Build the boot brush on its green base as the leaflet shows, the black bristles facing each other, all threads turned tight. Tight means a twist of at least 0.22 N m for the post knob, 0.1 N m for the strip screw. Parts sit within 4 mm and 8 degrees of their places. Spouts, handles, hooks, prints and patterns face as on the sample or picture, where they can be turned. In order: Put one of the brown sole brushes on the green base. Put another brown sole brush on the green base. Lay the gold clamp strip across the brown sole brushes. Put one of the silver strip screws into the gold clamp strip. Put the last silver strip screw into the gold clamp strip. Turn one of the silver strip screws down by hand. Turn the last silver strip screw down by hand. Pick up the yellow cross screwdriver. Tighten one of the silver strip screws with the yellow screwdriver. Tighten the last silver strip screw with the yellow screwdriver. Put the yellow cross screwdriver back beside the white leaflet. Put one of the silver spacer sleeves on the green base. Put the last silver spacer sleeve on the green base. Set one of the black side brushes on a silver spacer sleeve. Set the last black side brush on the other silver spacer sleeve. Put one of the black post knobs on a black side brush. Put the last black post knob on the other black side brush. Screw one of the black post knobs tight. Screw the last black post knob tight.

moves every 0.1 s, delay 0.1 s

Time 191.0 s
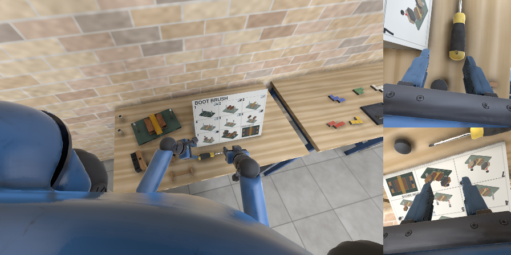C560 R547684326496577564400500494048e554650209 L498700330548585522509519402056e444650242 E517559

L444493514510511518500
L444494515510511518500
L444494515509511519500
L443495515508511519500
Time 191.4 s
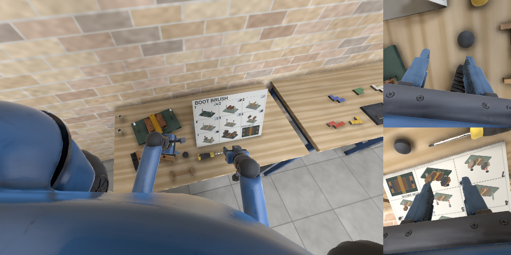C560 R547684326496577564400500494048e554650209 L476697336531591528489532406056e447650241 E517559

L443496515507511518500
L443497516507511518500
L443497517507511519500
L442498516506511519500
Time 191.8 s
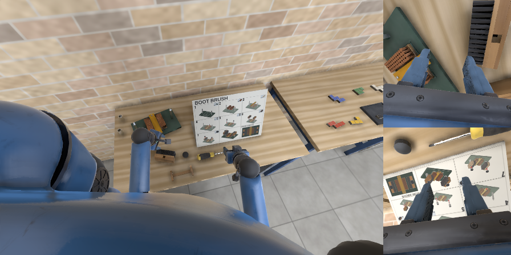C560 R547684326496577564400500494048e554650209 L448695343509593536461536415056e452651244 E517559

L442499516505511519500
L443499517505511519500
L443500516504511520500
L443501517503511520500
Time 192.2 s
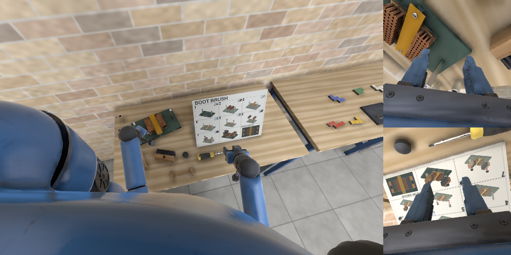C560 R547684326496577564400500494048e554650209 L426695349492590542441530425056e453651249 E517559

L444503517503511520500
L446504517503511520500
L453506516503510518500
L463508514502508515500
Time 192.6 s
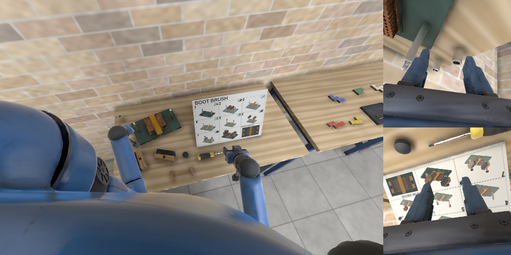C560 R547684326496577564400500494048e554650209 L401696357474583549423512438056e451652256 E517559

L476508511502506510500
L487506508502504507500
L495503505
hold
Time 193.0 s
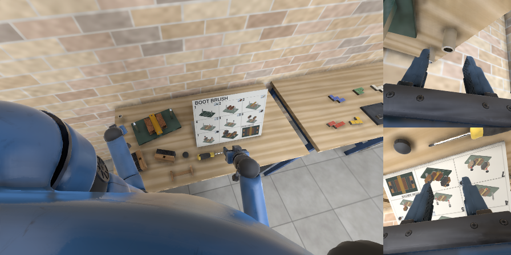C560 R547684326496577564400500494048e554650209 L389699362465577554416500446056e449652260 E517559

hold
hold
L498507501
L496514504
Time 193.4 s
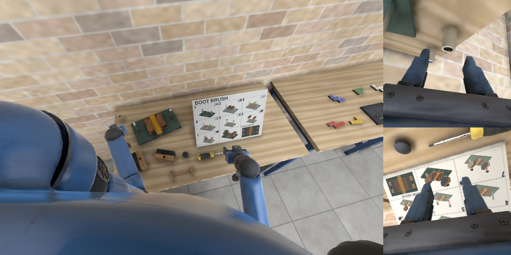C560 R547684326496577564400500494048e554650210 L389700362465576554416500446056e449652261 E517559

L493518508
L492519511
L492518511
L493514510
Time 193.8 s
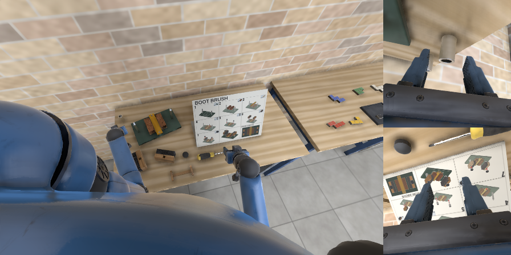C560 R547684326496577564400500494048e554650209 L386709366465576554416500446056e446652266 E517559

L495510507
L497507505
L499504502
L500500501
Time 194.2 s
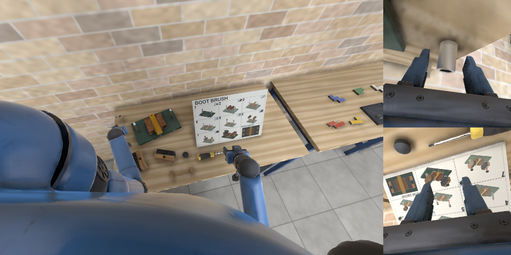C560 R547684326496577564400500494048e554650209 L384712369465576554416500446056e444651269 E517559

hold
L500499500500500500460
L500500500500500500460
L500500500500500500460
L500500500500500500460
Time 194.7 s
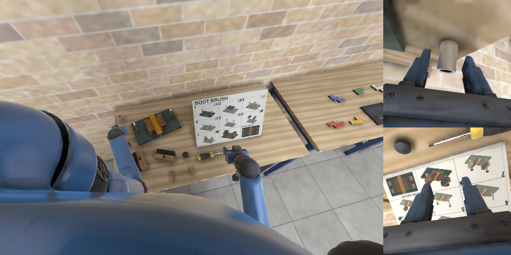C560 R547684326496577564400500494048e554650209 L384712369465576554416500446040e444651269 E517559

L500499500500500500460
hold
hold
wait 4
L500491500
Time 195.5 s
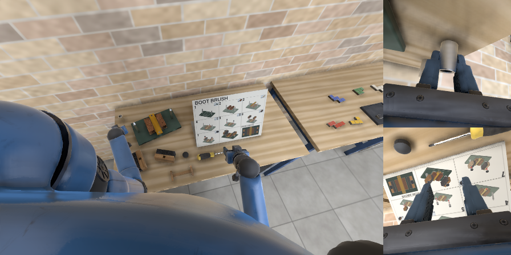C560 R547684326496577564400500494048e554650209 L384712369465577554416500446026e444651269 E517559

L501482500
L504475500500502500500
L509470500500505500500
L520463500499508499500
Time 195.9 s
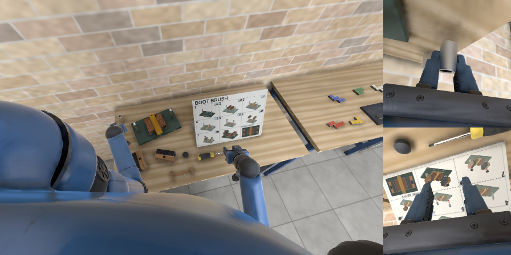C560 R547684326496577564400500494048e554650209 L385704369466576555415500448026e445652267 E517559

L531456501499510499500
L538455502500512500500
L542459502500514500500
L540467502500513500500
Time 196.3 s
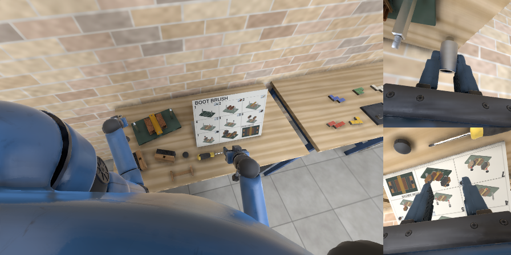C560 R547684326496577564400500494048e554650209 L397687369474577558408500460026e448652264 E517559

L535478501501512500500
L524493501501509500500
L513504501501506500500
L505505501
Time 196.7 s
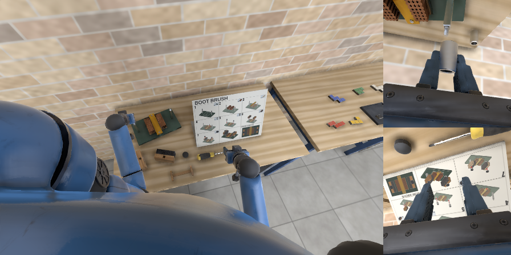C560 R547684326496577564400500494048e554650209 L412678370485577563403500477026e449652261 E517559

hold
hold
hold
L500503500
L500506500
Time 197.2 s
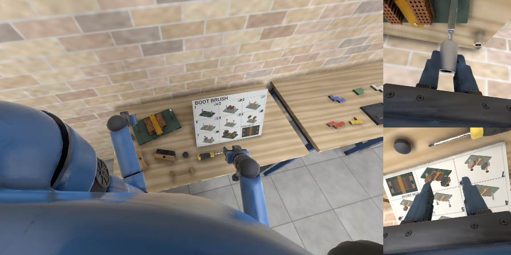C560 R547684326496577564400500494048e554650209 L413679370486576563402500479026e449652260 E517559

L501507500
L500507500
L500508500
L500509500
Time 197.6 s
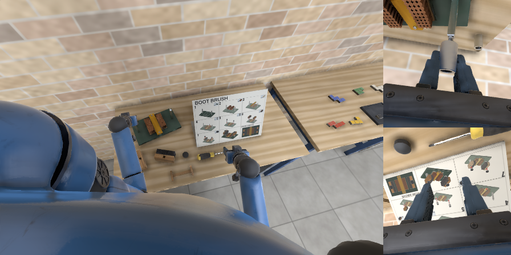C560 R547684326496577564400500494048e554650209 L413683370486576563402500479026e450652260 E517559

L500509500
L500508500
L500513499
L500518499
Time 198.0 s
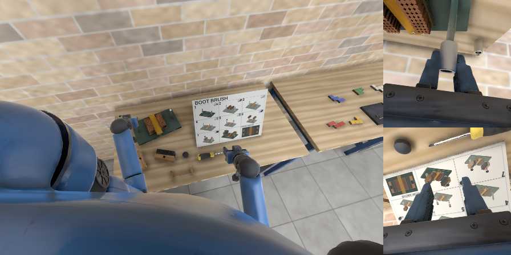C560 R547684326496577564400500494048e554650209 L413686370486576563402500479026e450652259 E517559

L500523500
L500526500
L500527500
L500526499
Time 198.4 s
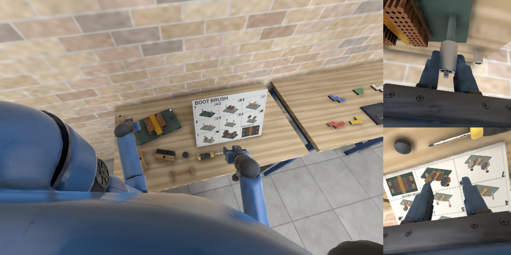C560 R547684326496577564400500494048e554650209 L413698370486576563402500479026e450652259 E517559

L500522499
L500516499
L500511500
L500507500
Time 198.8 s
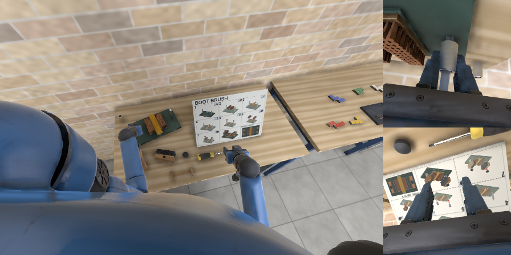C560 R547684326496577564400500494048e554650209 L413707370486576563402500479026e450652259 E517559

L501503500
hold
L500500500
hold
L500500500499500500519
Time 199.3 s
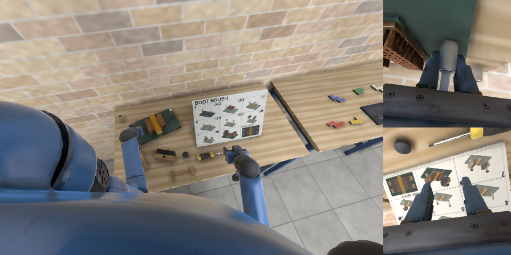C560 R547684326496577564400500494048e554650210 L413709370486576563402500479026e450652260 E517559

hold
hold
hold
hold
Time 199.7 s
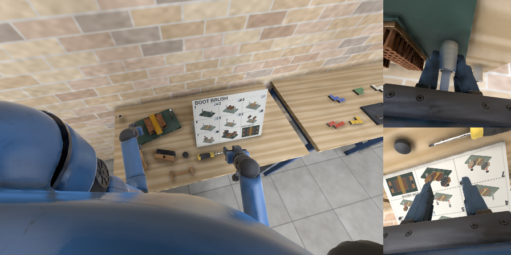C560 R547684326496577564400500494048e554650209 L413709370486577562402500479042e450652260 E517559

hold
hold
hold
L500492497
L501484494500500500511
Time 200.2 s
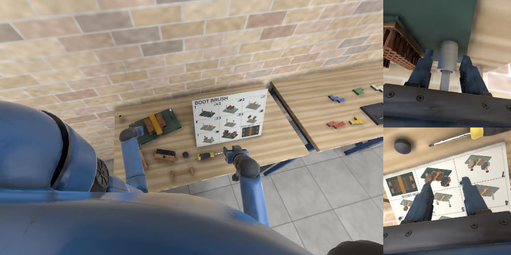C560 R547684326496577564400500494048e554650209 L413708370486577562402500479045e450652260 E517559

L502480492
L501479489500499499500
L496485480499496499500
L489493473499493499500
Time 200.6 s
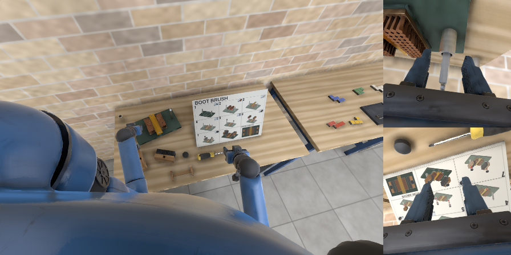C560 R547684326496577564400500494048e554650209 L413699364485577562403500476056e452652254 E517559

L479499478499490500500
L472502489500488500500
L466502510501488500500
L463500530501489501500
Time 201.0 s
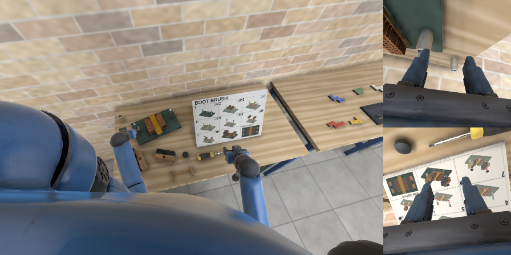C559 R547684326496577564400500494048e554650210 L401699360475577559408501460056e452652255 E517559

L465498542501491501500
L468497545501492500500
L474497542500494500500
L481498534500496501500
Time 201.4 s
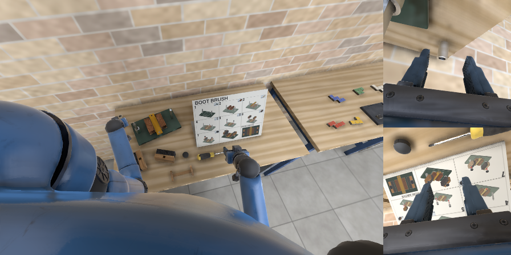C560 R547684326496577564400500494048e554650209 L388699377469576556413501450056e445651270 E517559

L488500523500497501500
L493502514499497500500
L497501507
L499500502
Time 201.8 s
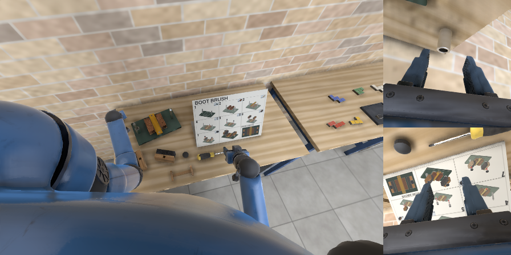C560 R547684326496577564400500494048e554650209 L383699387465577554416500446056e438648283 E517559

hold
L500500499
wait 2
L500505504
L500512509
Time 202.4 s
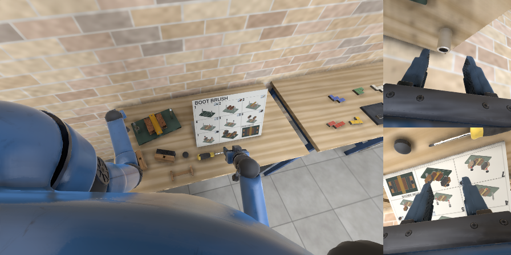C560 R547684326496577564400500494048e554650210 L383700387466577554416500446056e438648284 E517559

L497517512
R500500500 L494519514
L493518513
L494515511
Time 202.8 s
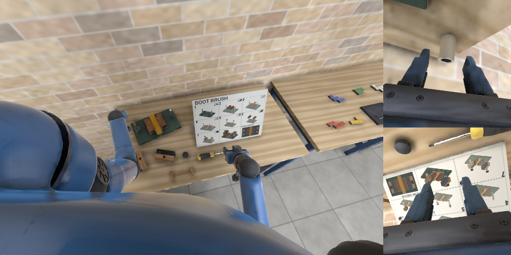C560 R547684326496577564400500494048e554650209 L381708393466577554416500446056e435645291 E517559

L495510507
L496506505
L498503502
hold
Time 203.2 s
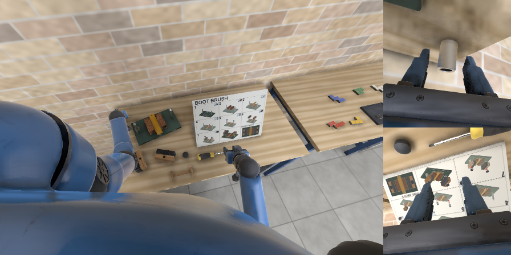C560 R547684326496577564400500494048e554650209 L379712395465577554416500446056e433644295 E517559

hold
L501500500500500500460
L500500500500500500460
L500500500500500500460
L500500500501500500460
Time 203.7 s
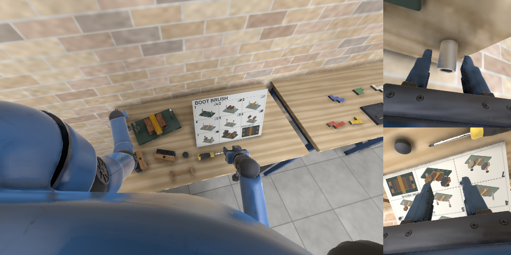C560 R547684326496577564400500494048e554650209 L379712395465577554416500446042e433643295 E517559

L500500500501500500465
hold
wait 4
L500492500
L501484500
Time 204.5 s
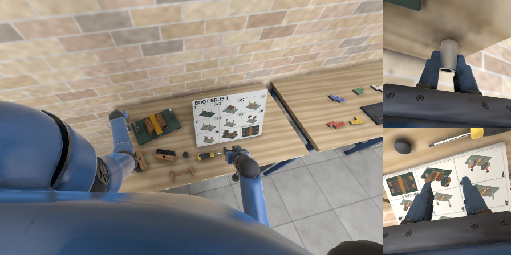C560 R547684326496577564400500494048e554650209 L379712395466577554416501446027e433644294 E517559

L502479499500502500500
L507477496499505499500
L521476492499508498500
L536475491499511499500
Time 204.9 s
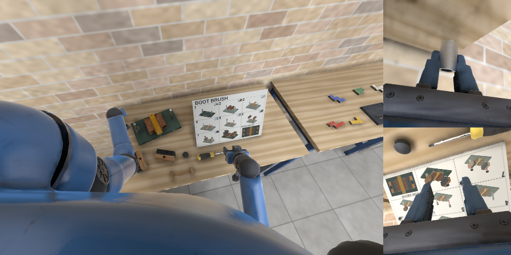C560 R547684326496577564400500494048e554650209 L382702394469577555413501450027e436646289 E517559

L548477492499512500500
L555479496499512500500
L558481500499511500500
L559482502500510500500
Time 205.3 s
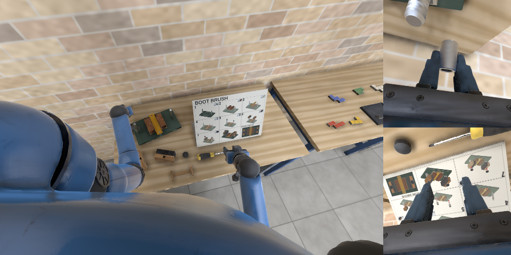C560 R547684326496577564400500494048e554650210 L400694391478578558407501464027e441649282 E517559

L558483504500510500500
L558483505500510500500
L558483506500510500500
L558482506500510500500
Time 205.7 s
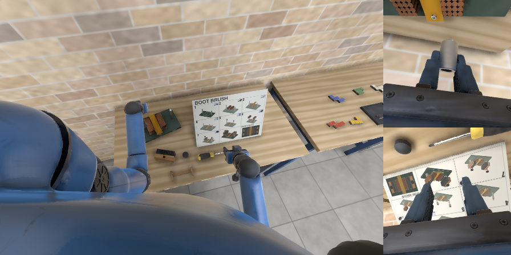C560 R547684326496577564400500494048e554650209 L426686393487579561402500479027e447650279 E517559

L558482507501510500500
L556484507502510500500
L550488505502509500500
L542492504501509500500
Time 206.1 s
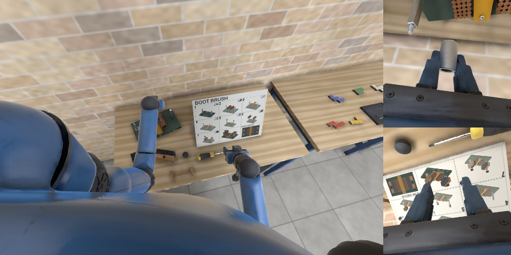C560 R547684326496577564400500494048e554650209 L454678395497577563400500495027e451650281 E517559

L527500502501507499500
L514506501501505499500
L505505500501503499500
hold
